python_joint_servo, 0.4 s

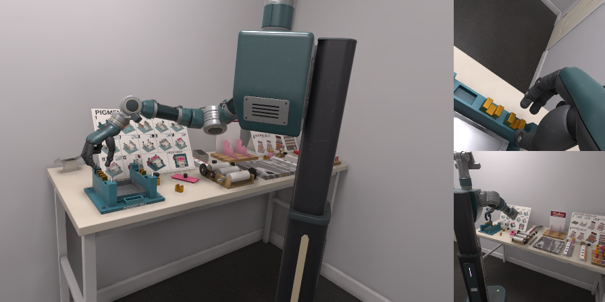R joints 51 26 -56 86 62 -63 -15, 586 17 914, 1 1 -100, 51 86 1, 28, tips 15 25 125, 24 68 125, 6 68 125, -10 40 66, -21 39 60. Torso joints 759. Base. Camera -88 722 1213, 30 -92 -24, -94 -33 9
arm.servo_j([0.882, 0.448, -0.972, 1.496, 1.087, -1.098, -0.262])
arm.gripper.move(0.028)
arm.move_thumb(0.015, 0.025, 0.125)
arm.move_index(0.024, 0.068, 0.125)
arm.move_middle(0.006, 0.068, 0.125)
arm.move_ring(-0.010, 0.040, 0.066)
arm.move_little(-0.021, 0.039, 0.060)
torso.move(0.759)
base.move(0.000, 0.000, 0.000)

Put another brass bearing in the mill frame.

arm.servo_j([0.844, 0.632, -0.932, 1.714, 1.088, -1.133, -0.109])
arm.gripper.move(0.026)
arm.move_thumb(0.015, 0.026, 0.124)
arm.move_index(0.024, 0.067, 0.125)
arm.move_middle(0.006, 0.067, 0.125)
arm.move_ring(-0.010, 0.040, 0.065)
